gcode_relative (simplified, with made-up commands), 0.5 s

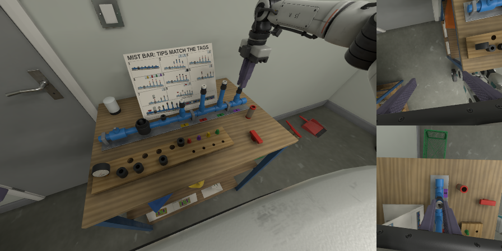R 577 -433 150, 0 0 -100, -100 8 0, 18. L 320 385 189, 0 0 -100, 0 -100 0, 128. Base. Head -18 49. Camera 144 -24 465, 63 -21 -75, -31 -95 0

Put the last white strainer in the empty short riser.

T1 G91 G1 X-0.1 Y-0.3 Z-12.9 A0.0 B0.0 C0.0 S0.2
